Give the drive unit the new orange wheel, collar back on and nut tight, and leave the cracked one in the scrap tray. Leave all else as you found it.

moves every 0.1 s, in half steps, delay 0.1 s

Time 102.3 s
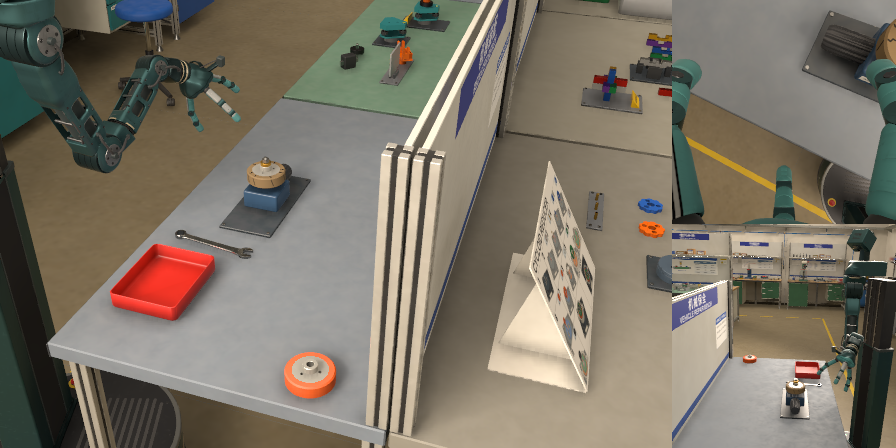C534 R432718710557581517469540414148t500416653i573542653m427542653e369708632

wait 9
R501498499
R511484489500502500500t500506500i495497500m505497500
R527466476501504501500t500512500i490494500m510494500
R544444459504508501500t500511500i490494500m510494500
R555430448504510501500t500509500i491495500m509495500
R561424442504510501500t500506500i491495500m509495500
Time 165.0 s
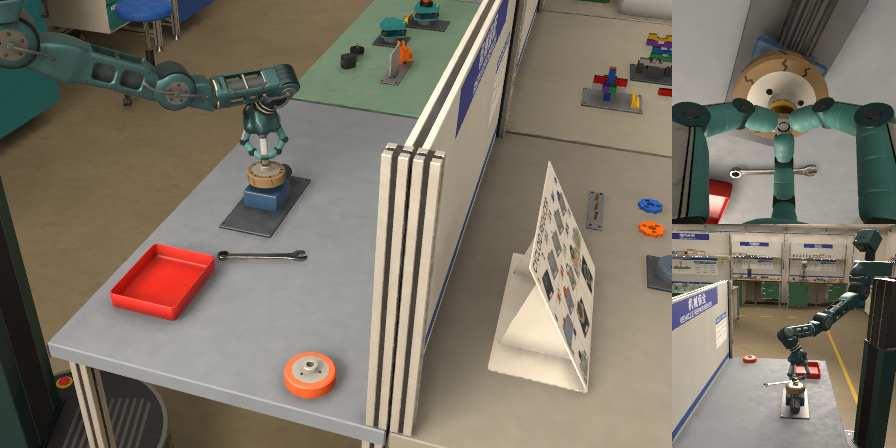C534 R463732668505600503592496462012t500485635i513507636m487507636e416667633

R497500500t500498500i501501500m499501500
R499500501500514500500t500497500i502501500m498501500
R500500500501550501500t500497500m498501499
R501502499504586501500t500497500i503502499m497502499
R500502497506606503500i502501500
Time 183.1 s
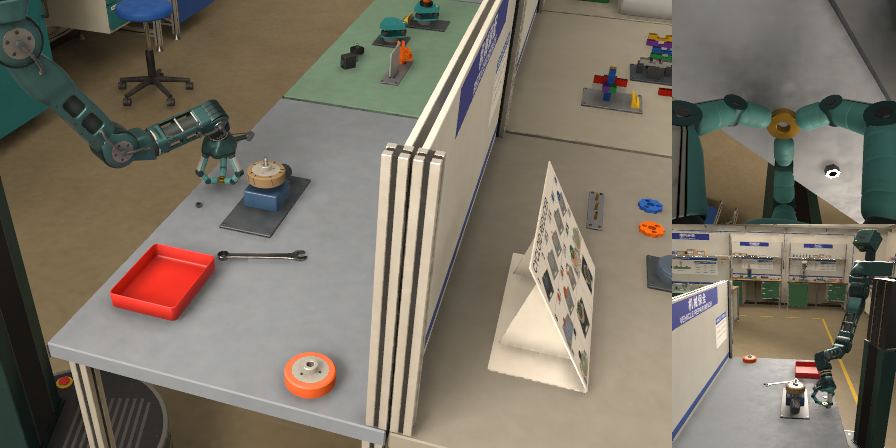C534 R430763689500600500499500400023t500479636i517510635m483510636e379703630

R501508499t500502499i497497499m503496498
Ri497497498m503496498
Ri497497498m503496498
Ri497497498m504496498
R500500500i498497498m503497498
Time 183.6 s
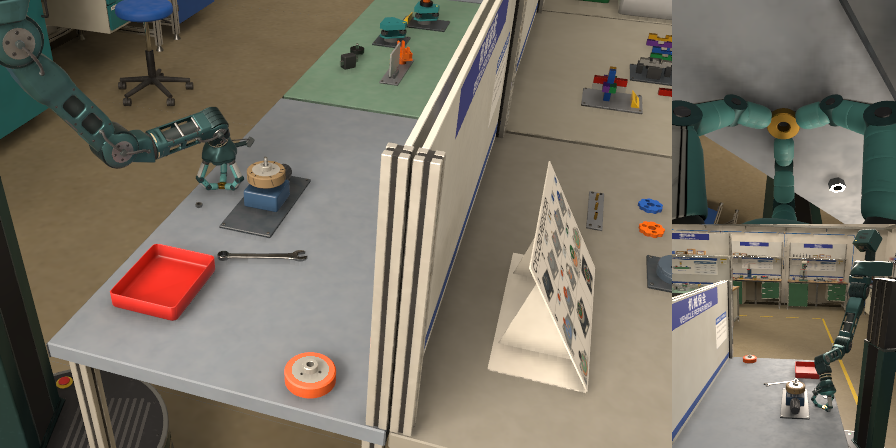C534 R430766689500600500499500400023t500479636i517510636m483510637e379703630

Rt500501499i499499499m501499499
Rt500499500i501500500m499500500
Rt500498500m499501500
Rt500498500i502501500m498501500
Rt500497500i502501500m498501500
Rt500496500i504502500m494503500
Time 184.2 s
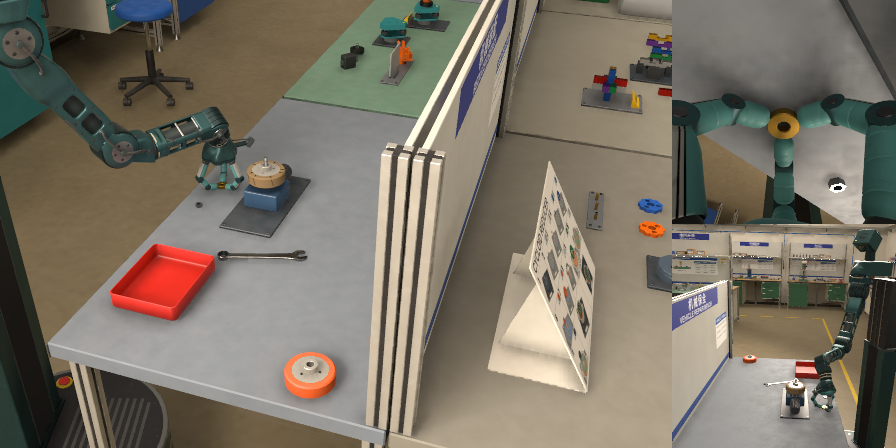C534 R430766689500600500499500400027t500477636i519511636m482511637e379703630

Rm495503500
hold
Rm499501500
R500496500t500498501i502501500m499501500
R500478500t500497501i503502500m498501500
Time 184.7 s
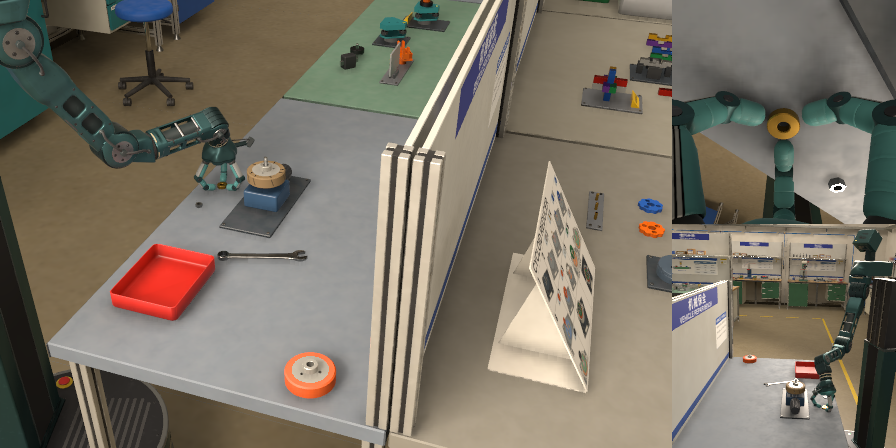C534 R430766689500600500499500400036t500473636i522513636m477513637e379703630

R501458499501498499500
R504442496508500491500t500499500
R508438491517500483500
R511440489523500477500
R513444487525500474500
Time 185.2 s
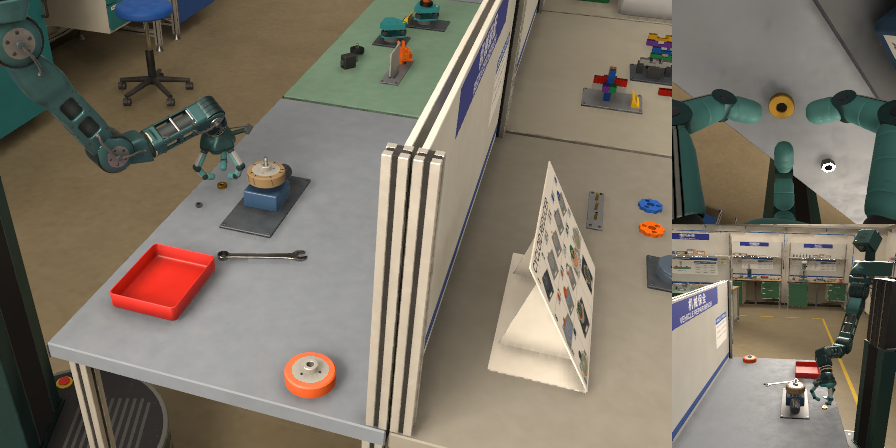C534 R431755689506600506500506400042t500471637i525515636m475514637e376705626

R513448487524502473500
R514454486525502472500
R516458487525502472500
R517458486524502470500
R517456486524502470500
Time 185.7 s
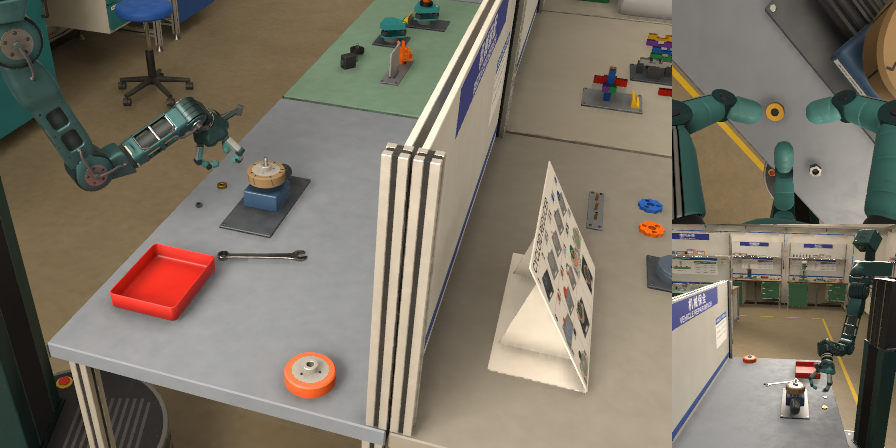C534 R436741686530591528503529404042t500471637i525515636m475514637e366711616

R520458483524502470500
R521456482521502470500
R528452477518502470500
R541444473511504475500
R552440467503506483500
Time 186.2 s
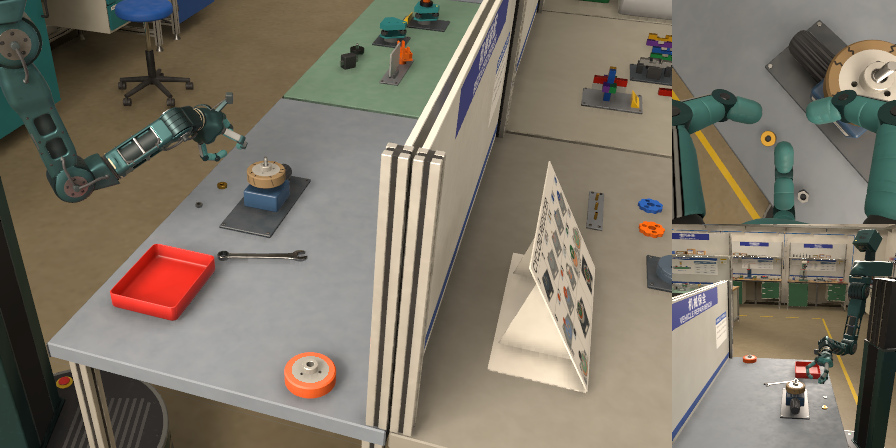C534 R442729682553572544512545412042t500471637i525515636m475514637e358713609

R552450470490504501500
R545468474480504517500
R535484482476504527500
R528494486475502531500
R524498487476502533500
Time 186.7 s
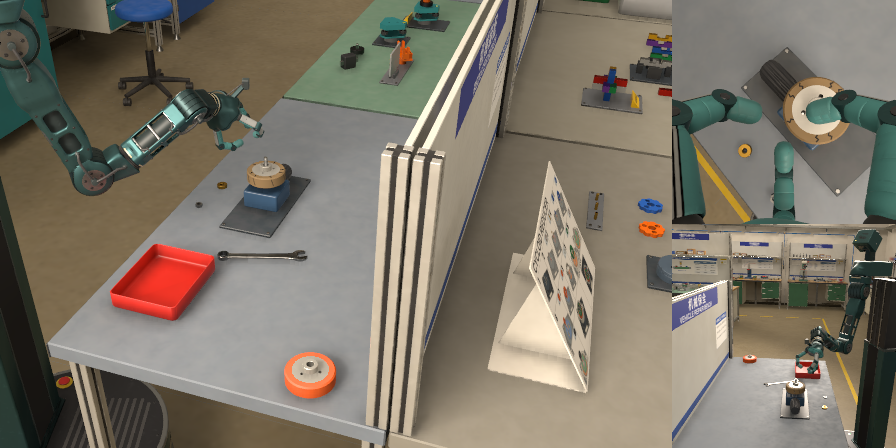C534 R454718674552578535507537407042t500471637i525515636m475514637e371710613

R523500489477502531500
R523504489477502531500
R521506490479500533500
R520510491479500533500
R520516491480500531500
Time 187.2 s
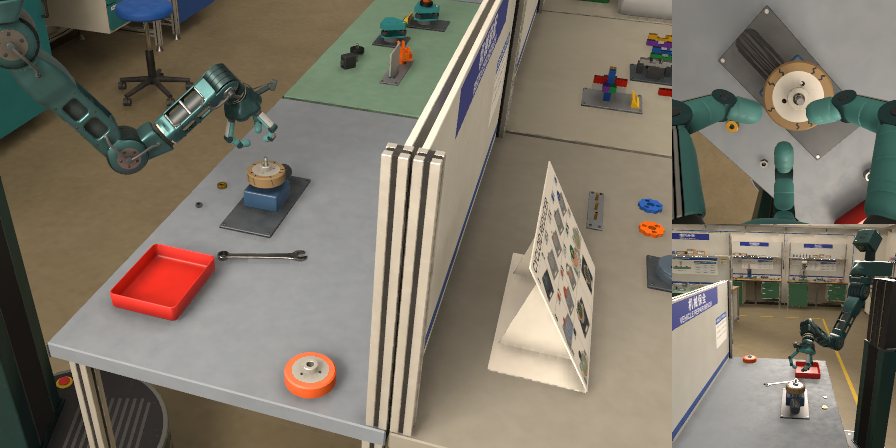C534 R459719671527595516498518402042t500471637i525515636m475514637e390700621

R520522491480500531500
R517526491483500528500
R510536496489500520500
R504550499496500510500
R501558499
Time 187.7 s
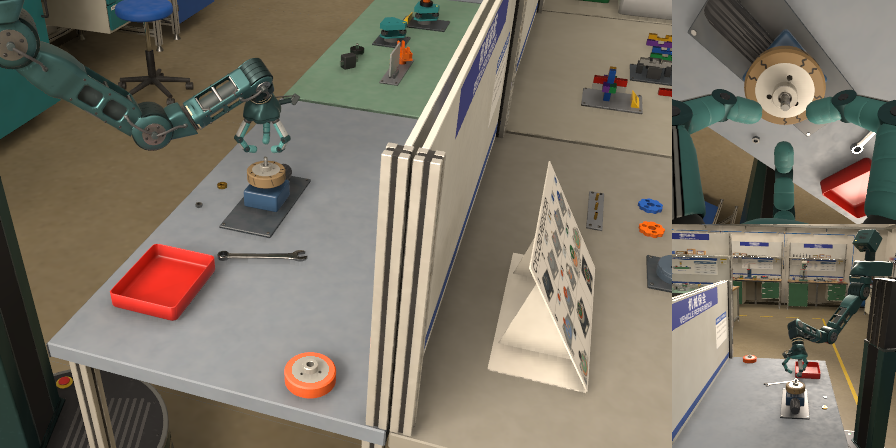C534 R463726668501600501496501400042t500471637i525515636m475514637e403688626

R500558500500500500500
R500546500
R500532500t500504500i498499500m503498500
R500518500t500506500i496498500m505497500
hold
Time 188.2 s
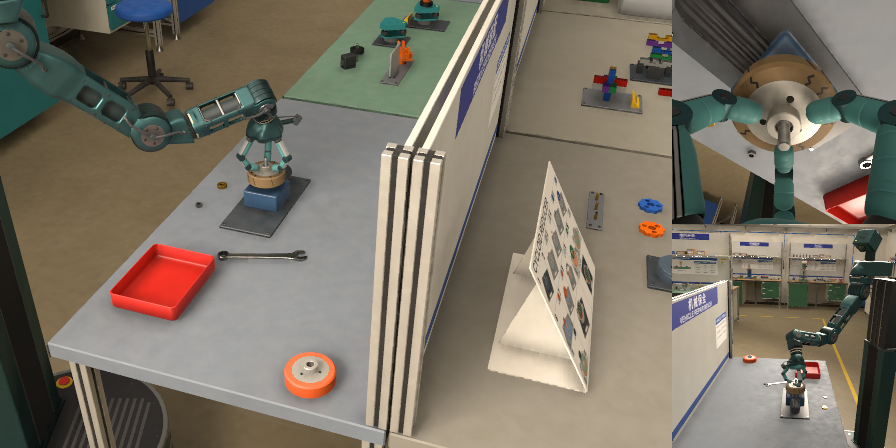C534 R463739668500600500496500400041t500472637i525515636m475514637e402689625

Rt500504500i496498500m505497500
Ri496498500m504497500
Rt500503500i496498500m504497500
Rt500503500i496498500m501500500
Rt500499500i499500500
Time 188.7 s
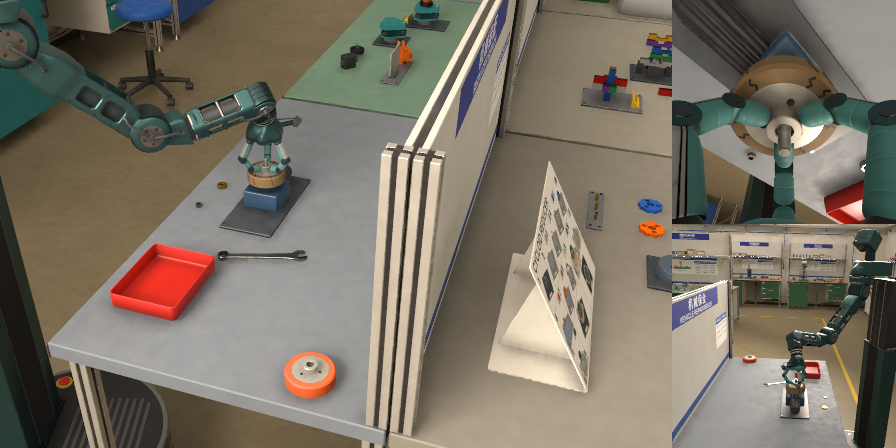C534 R463740668500600500496500400028t500478637i520511636m481511637e402689625

Rt500503497i494496496m507496495
R500502500t500508494i488493492m513492491
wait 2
R500496500
R500490500
R500478500i489494492m512493492
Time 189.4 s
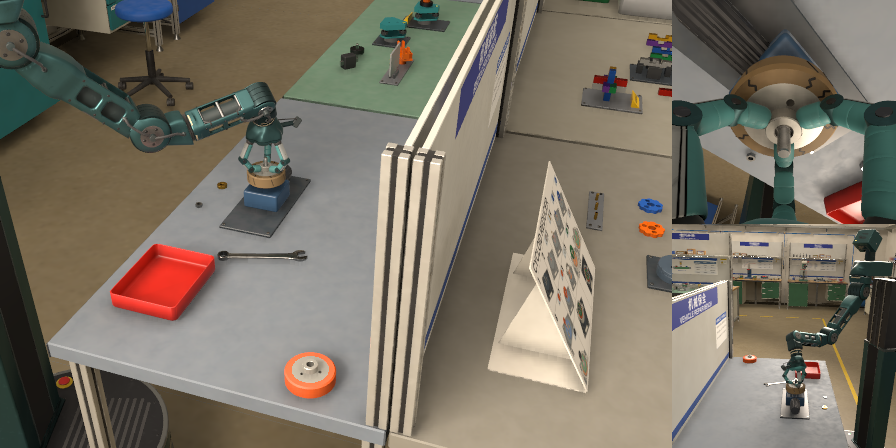C534 R463740668500600500496500400024t500479635i518510636m483510636e402690625

R500466500t500509495i487493491m514492491
R500454500t500510494i486492490m515491489
R500442500t500511493i485491489m516490488
R500436500
R500440500
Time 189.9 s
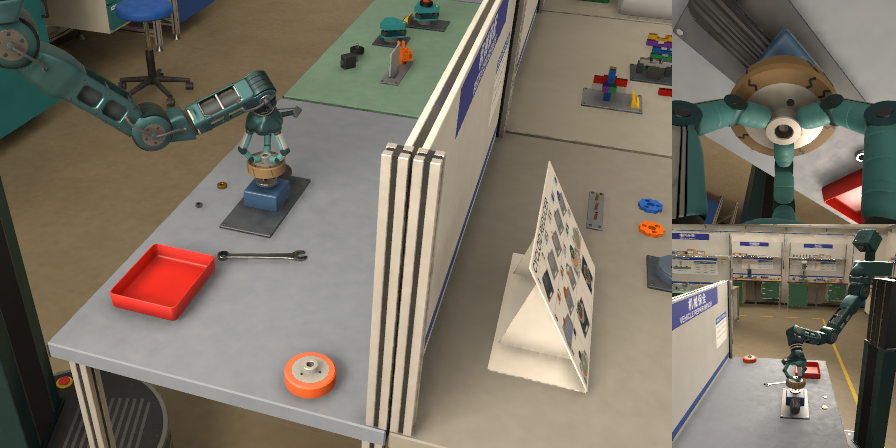C534 R463731668500600500496500400024t500479636i518510636m483510636e403688626

R500452500
R500466500
R499480499
hold
hold
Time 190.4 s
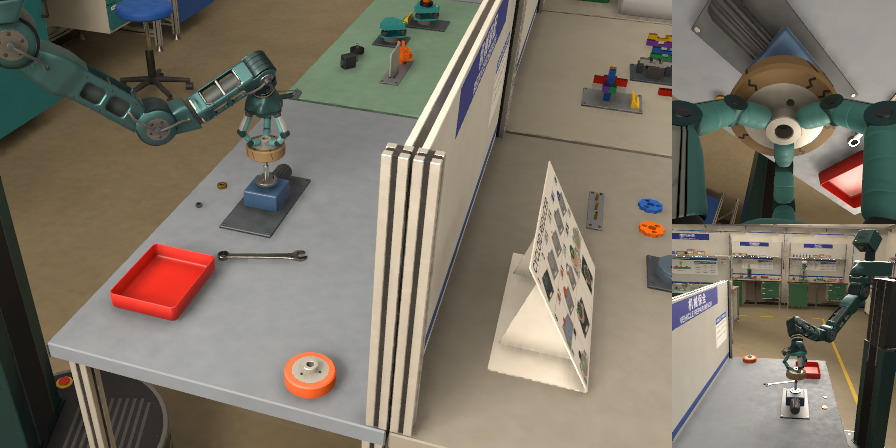C534 R463721668500600500496500400024t500479636i518510636m483510636e405686627

hold
R496496487503502492500
R491494472507504484500
R484492453513508476500
R480492441517510469500
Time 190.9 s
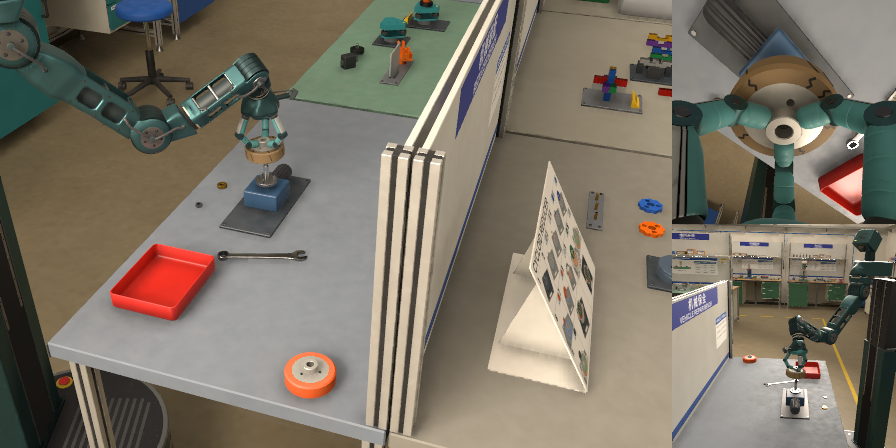C534 R462720665507600504494504400024t500479636i518510636m483510636e402690624

R476494434517510466500
R476496434515510465500
R474498435515512465500
R473502431514512463500
R467504425513514465500
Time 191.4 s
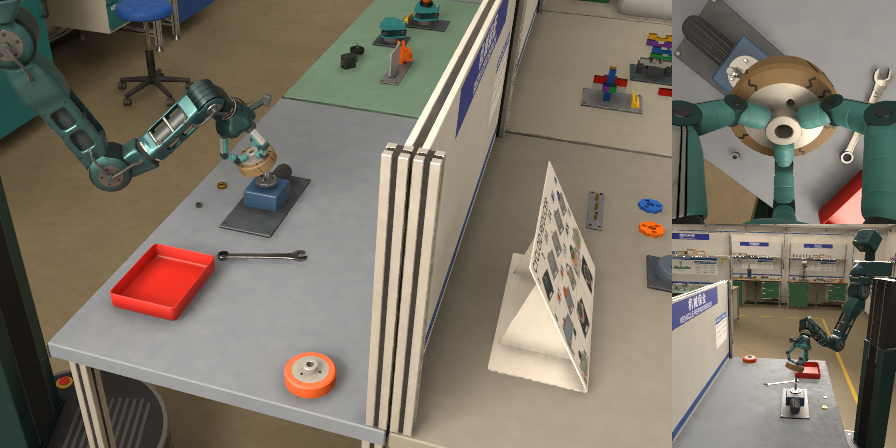C534 R457720648539591516488522403024t500479636i518510636m483510636e381706611

R463506421511516466500
R456508414510518467500
R450512405507520470500
R446516401503522477500
R445518403501524487500
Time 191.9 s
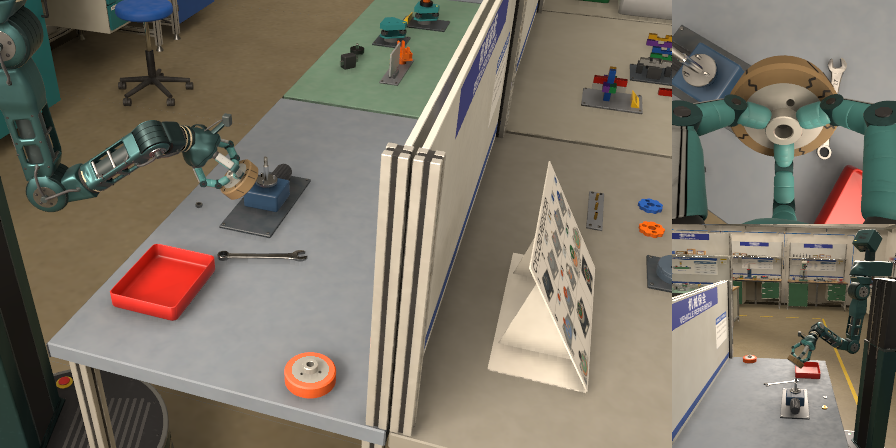C534 R447722625566574515482535408024t500479636i518510636m483510636e350715602

R443520407499526501500
R442522411497526514500
R445524417499526524500
R448524425499524530500
R453524436500522534500
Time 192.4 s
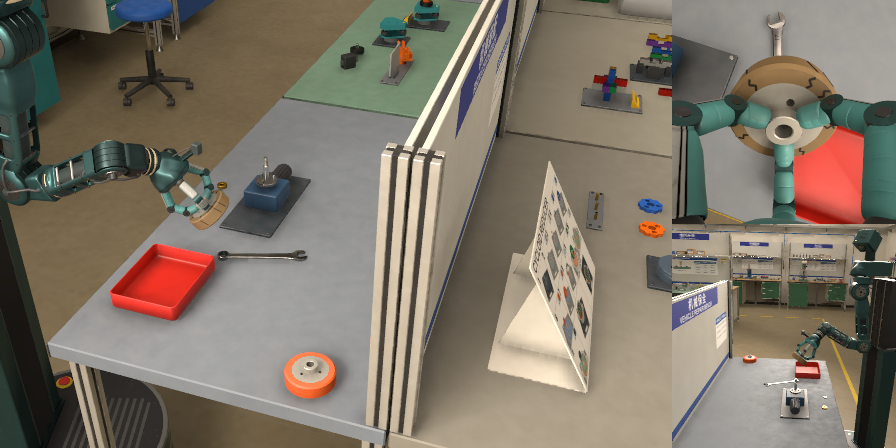C534 R432728601562579500459532415024t500479636i518510636m483510636e332713606

R457522444501520538500
R463520449503520540500
R465520453504520538500
R466522458507518538500
R465522459507516538500
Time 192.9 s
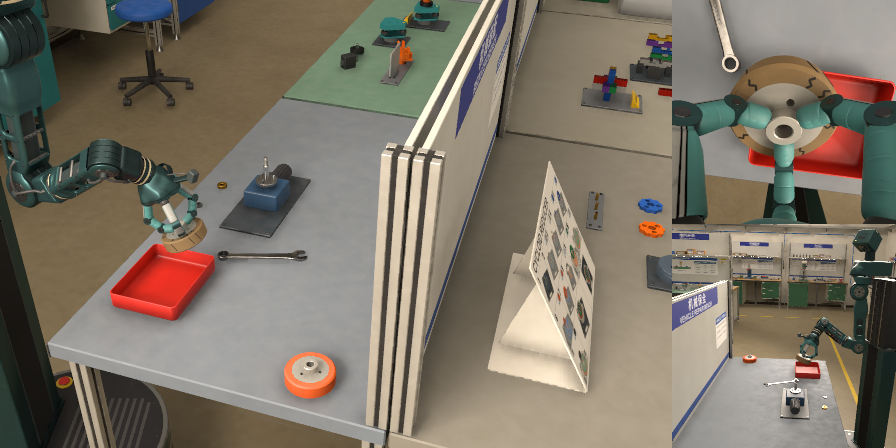C534 R421734587533594494437518425024t500479636i518510636m483510636e339714606

R466522460509516537500
R469522463509516534500t500510494i485491488m516489488
R474518472509514528500m516489488
R482514479506510523500m516489488
R490506490m516489488
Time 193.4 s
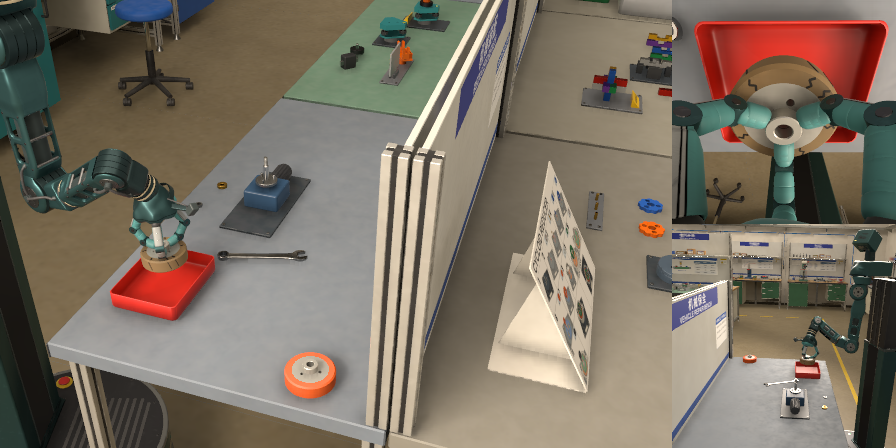C534 R412740579504600500424502435024t500479636i518510636m483510636e348715600

R497500497500502503500m516489488
Rm516489488
Rm516489488
R500500500m516489488
R500512500m516489488
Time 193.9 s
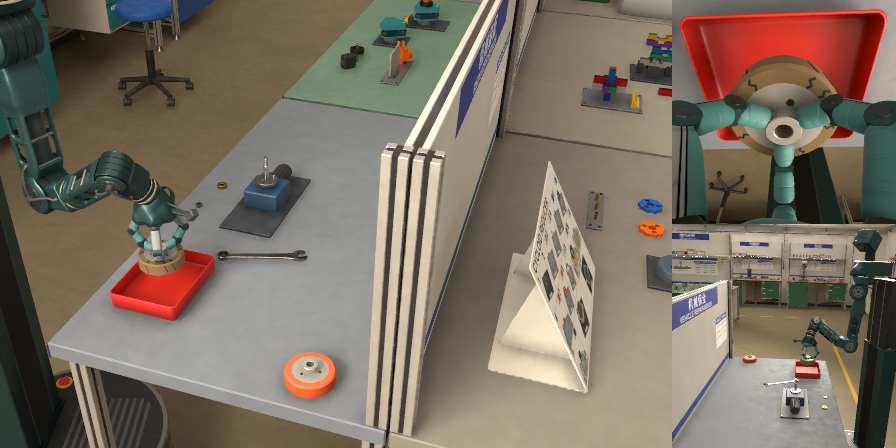C534 R411741578500600500423500436024t500479636i518510636m483510636e349715599

R499526501m516489488
R499544501m516489488
R499558501m515489488
R499556501m515489488
R500544500500500500500m515489488
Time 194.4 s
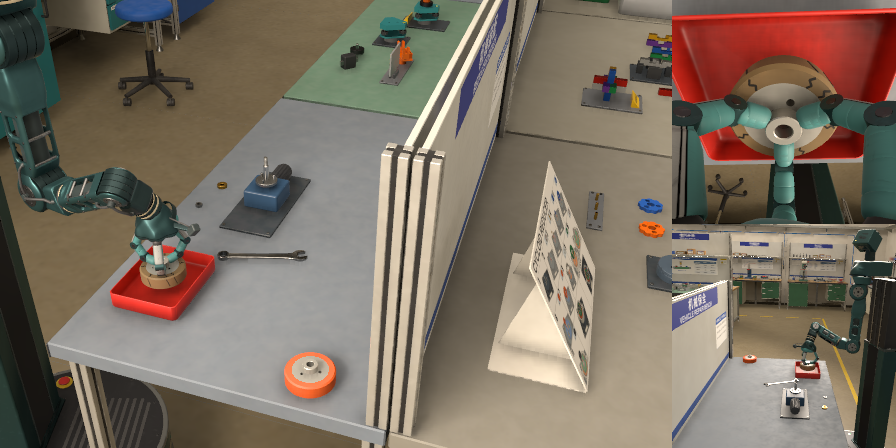C534 R411752578500600500423500436024t500479636i518510636m483510636e346715601

R500528500m515489488
R500514500m515489488
R499504499m515489488
Rm515489488
R500500500m515489488
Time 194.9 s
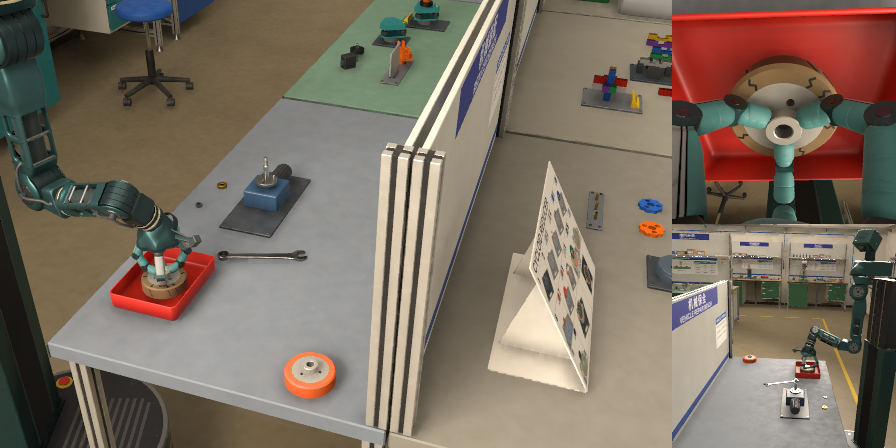C534 R411758578500600500423500436024t500479636i518510636m483510636e344715603

Rm515489488
R500502500t500508496i488493492m512491492
Rt500503499i496497498m504497498
Rt500499500i501500500m500500501
Rt500499500m499501500
Rt500498500i502501500m498501500
Rt500498500i502501500m498501500
Rt500495500i504502500m495503500
Rt500494500i505503500m494503500
Ri505503501m494504501
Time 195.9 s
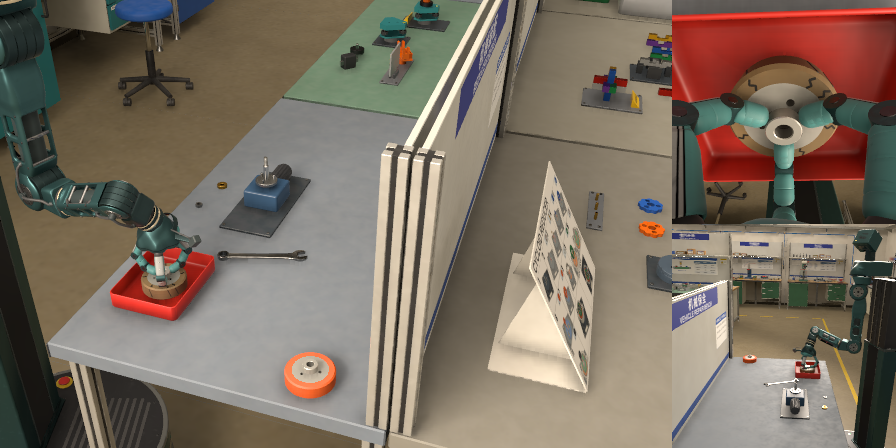C534 R411758578500600500423500436030t500476636i520512636m480511636e344715603

Rt500496501i504502501m495503501
R500500500t500495501i505503501m495503501
R500488500t500496502i502501501m498501501
R500470500t500500501i497498499m504498499
R500446500499500499500t500505499i491495496m510494496
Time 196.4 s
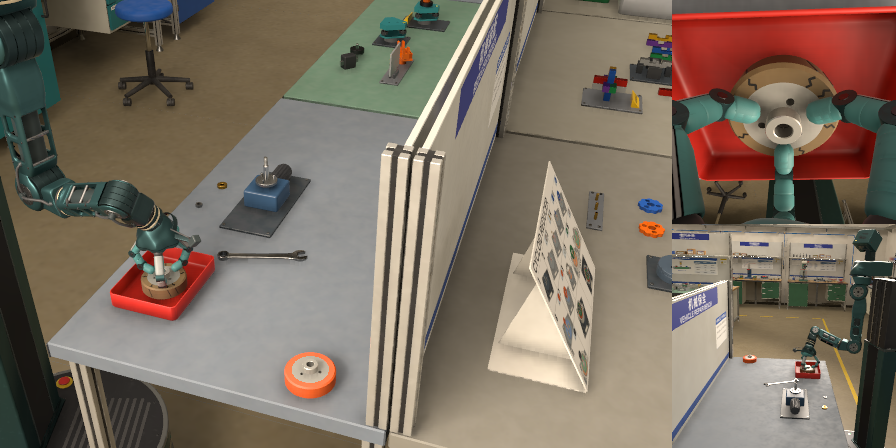C534 R411757578500600500423500436045t500468637i526515636m473515636e345715603

R500428500497500494500t500510496i486492493m514492493
R499426501494500483500t500501499i502501501m498501501
R499430501491500475500t500498501i507504504m493504504
R496434501490500470500
R496442501490500473500t500498501m495503502
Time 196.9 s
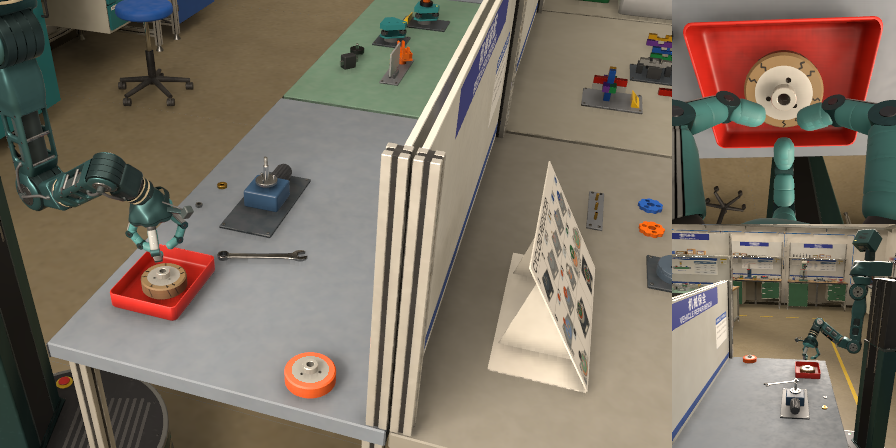C534 R411740578511599496423506436033t500473636i521512635m479512635e344715603

R499466501494500483500
R500488500497500494500
hold
hold
hold
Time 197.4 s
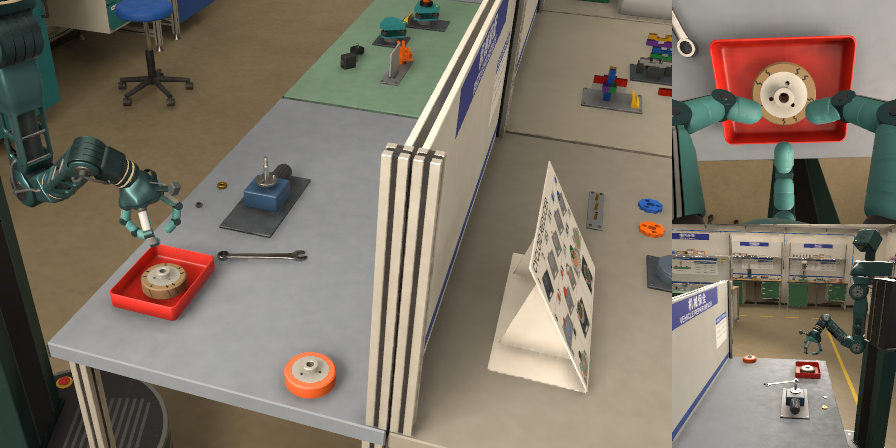C534 R411732578524597491425513435042t500471637i525514637m475515637e341714606

B500500506
B500500518
B500500532
R501500501 B500500544
B500500555
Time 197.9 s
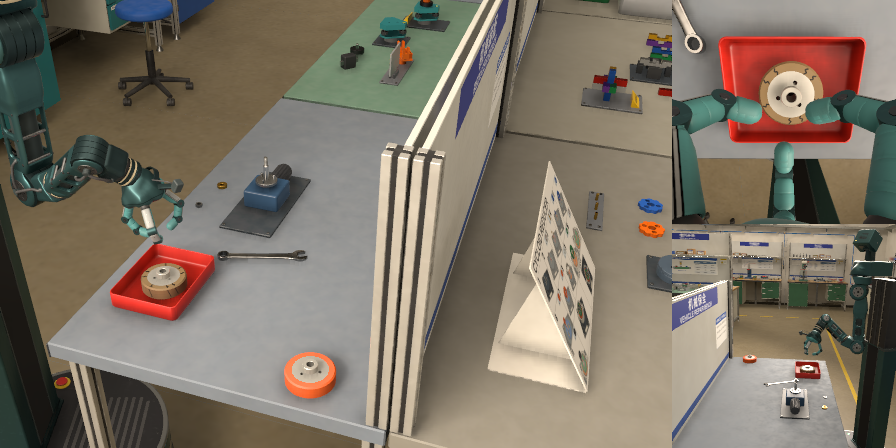C534 R412732582524597492428513432042t500471637i525514637m474515637e340714606

B500500564
B500500571
R500500503 B500500576
B500500579
B500500579
